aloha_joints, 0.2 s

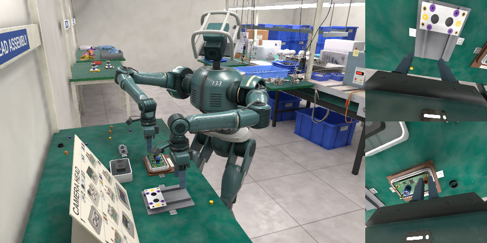R joints 104 30 -110 106 -81 75 113, 429 -99 866, 0 0 -100, -66 -75 0, 11. L joints 92 29 -92 67 -88 92 0, 578 197 895, -1 2 -100, -61 -79 -1, 63. Torso joints 314. Base. Camera 1231 717 1434, -74 -57 -36, -61 79 0
[1.614, 0.502, -1.602, 1.164, -1.543, 1.598, 0.005, 0.57, 1.820, 0.528, -1.923, 1.842, -1.418, 1.302, 1.974, 0.10, 0.314, 0.000, 0.000, 0.000]

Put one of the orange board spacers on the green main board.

[1.614, 0.501, -1.602, 1.163, -1.543, 1.598, 0.004, 0.57, 1.805, 0.525, -1.932, 1.841, -1.435, 1.288, 1.978, 0.07, 0.314, 0.000, 0.000, 0.000]
